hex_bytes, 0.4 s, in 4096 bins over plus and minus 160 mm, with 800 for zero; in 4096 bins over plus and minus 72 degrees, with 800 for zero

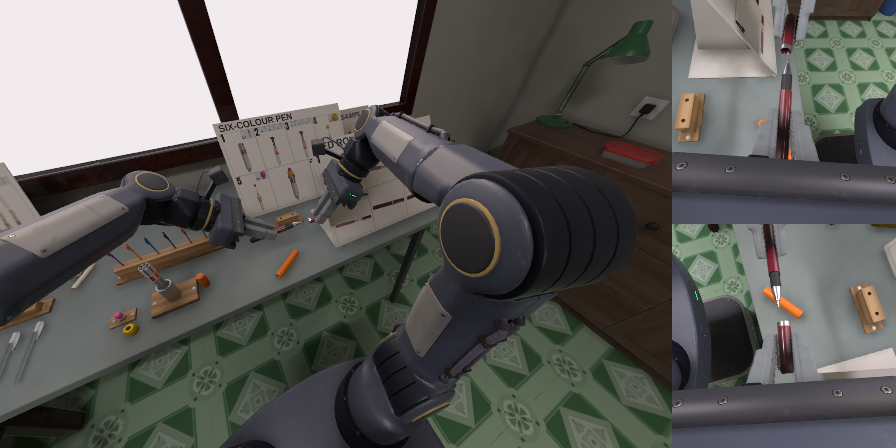R -38 362 390, -53 84 -15, -29 -1 96, 16. L -151 375 349, 72 64 26, 35 0 -94, 12. Base. Camera 528, 0 71 70, 100 0 0

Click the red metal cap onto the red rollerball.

89D7F480C8347EF7CCFFF800800800800800800FF9800800800
